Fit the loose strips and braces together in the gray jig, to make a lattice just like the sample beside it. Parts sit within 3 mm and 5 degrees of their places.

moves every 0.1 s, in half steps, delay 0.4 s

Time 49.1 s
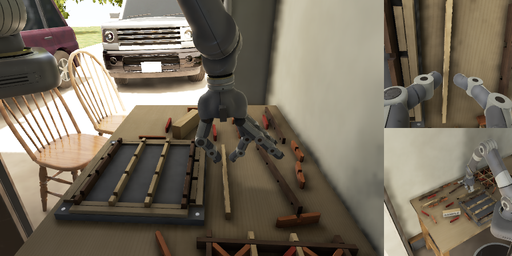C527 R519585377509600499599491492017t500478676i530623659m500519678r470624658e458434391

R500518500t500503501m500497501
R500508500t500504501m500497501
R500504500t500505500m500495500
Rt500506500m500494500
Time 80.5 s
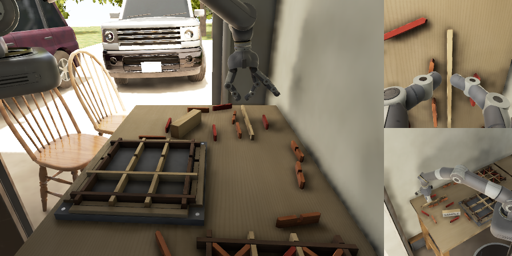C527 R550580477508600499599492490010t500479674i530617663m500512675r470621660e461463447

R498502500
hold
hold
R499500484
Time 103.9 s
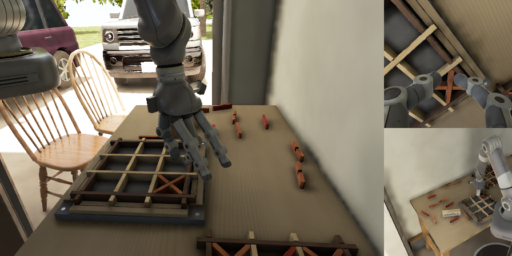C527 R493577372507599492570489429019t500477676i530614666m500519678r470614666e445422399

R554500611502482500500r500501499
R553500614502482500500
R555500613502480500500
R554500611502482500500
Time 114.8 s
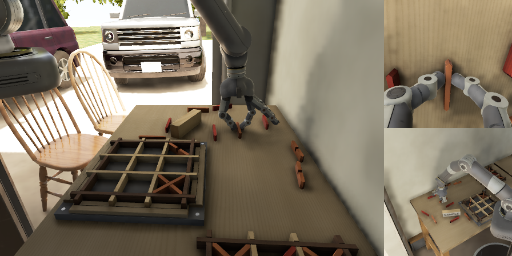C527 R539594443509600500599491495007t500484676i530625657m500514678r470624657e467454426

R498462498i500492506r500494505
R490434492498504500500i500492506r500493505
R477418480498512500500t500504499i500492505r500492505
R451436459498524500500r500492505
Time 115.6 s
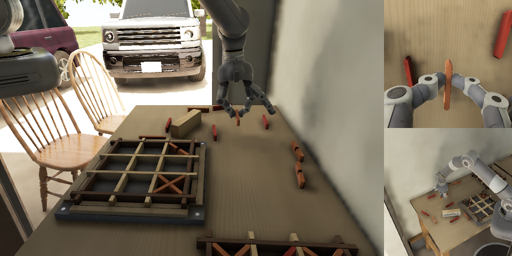C527 R535579440510600499599490488006t500485676i530609669m500514678r470611667e461444425

R416502424497542503500
R414500424495540505500
R417500428495540505500
R425510434495536503500
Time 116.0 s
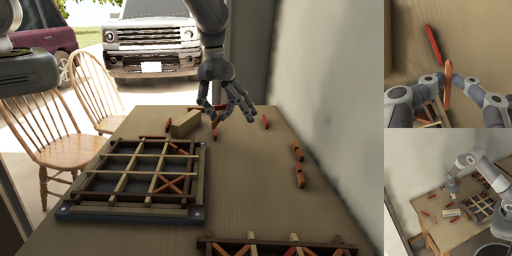C527 R517577423507599493591490459006t500485676i530607670m500514678r470607669e451432424

R437520442497530503500
R464524465498518502500
R487526486498508502500
R496516499
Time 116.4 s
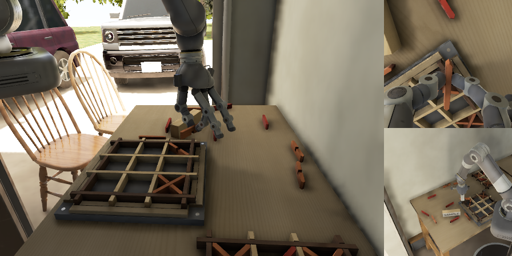C527 R498577407503599489574490433006t500485676i530606670m500514678r470607669e445425422

hold
R500500500
hold
hold
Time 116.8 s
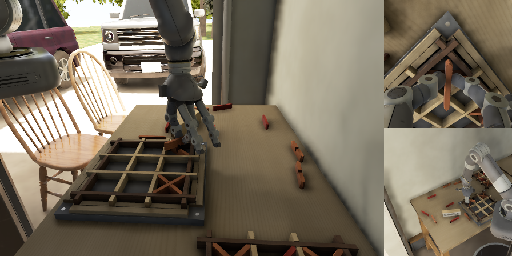C527 R491583400500599487565491425006t500485676i530606670m500514678r470607670e446426421

hold
R498504500
R498508500502498500500
R500512502
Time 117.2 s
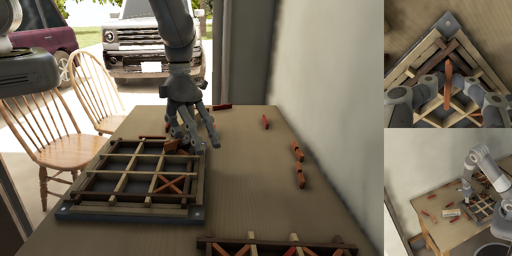C527 R491583400500599487565491425006t500485676i530606670m500514678r470607670e447427422

R502510500
R502506502
R503504503502500498500
R503502503505500495500
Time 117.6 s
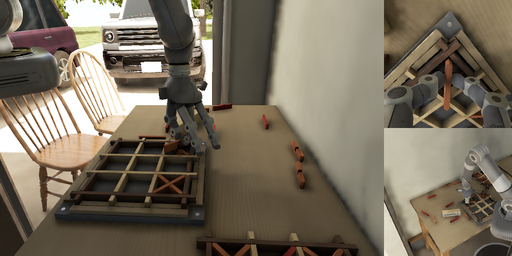C527 R491584401500599488566491425006t500485676i530606670m500514678r470607670e447427421

R500502500507500492500
R498504498506500491500
R498504498507500492500
R500504498
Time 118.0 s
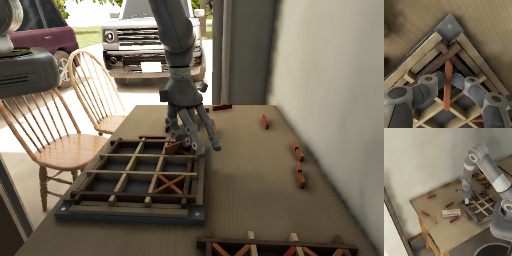C527 R491586401501599489566491425006t500485676i530606670m500514678r470607670e449428421

R500504498t500503499m500495499
R500504500t500501500m500498500
Rt500499500m500501500
R500502500t500497500m500502499
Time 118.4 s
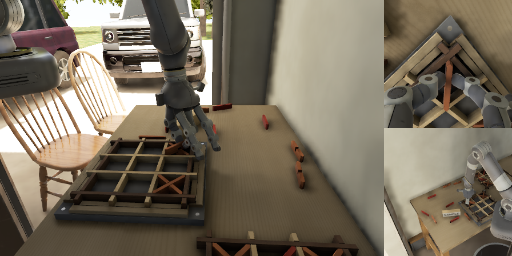C527 R491586401506600493565491425006t500485676i530606670m500514678r470607670e449426414

Rt500496500m500502499
hold
Rm500501500
Rt500496501m500499500
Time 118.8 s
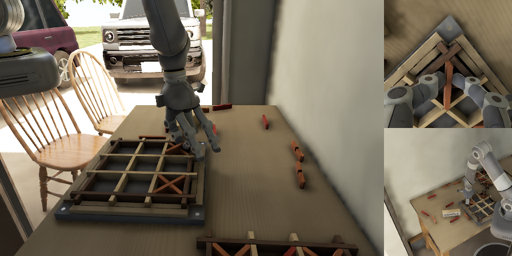C527 R491587401507600494565491425008t500485676i530606670m500516679r470607670e449427413

Rt500496501m500499500
Rt500495501
R498494500
R498488502t500494502
R500482502
R500482500
R500488498t500499500i500502499r500502499
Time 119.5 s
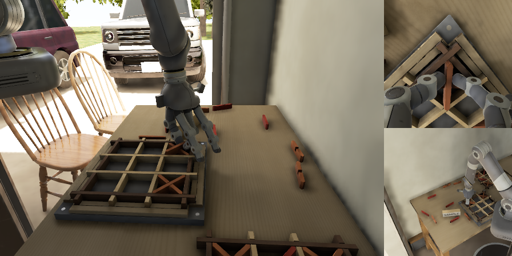C527 R491587400507600494565491425010t500484675i530606670m500517678r470607670e449427413

Rt500501499i500510494m500501500r500510494
Rt500502499i500513492r500512492
Ri500513491r500512491
R500498500t500499500i500509493m500503501r500508493
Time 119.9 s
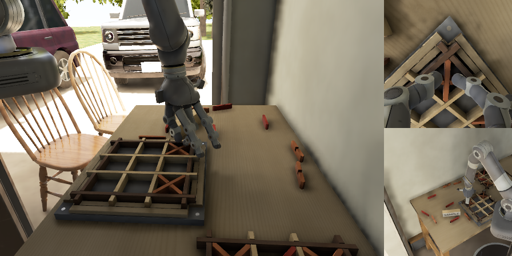C527 R491584401507600494565491425015t500478677i530606670m500516678r470607670e447425414

R500482500i500505495m500502500r500506495
R504468507500496498500i500503497m500502500
R524470538500478500500
R547482568500458502500
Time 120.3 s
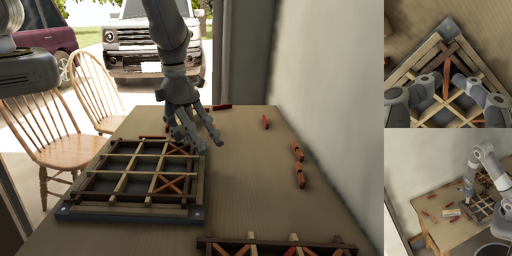C527 R491583401506600494565491425014t500479676i530619662m500517678r470618662e446424414

R561494585498446502500
R564500589498442500500
R565500593500442500500e525524511
R562502589500444500500
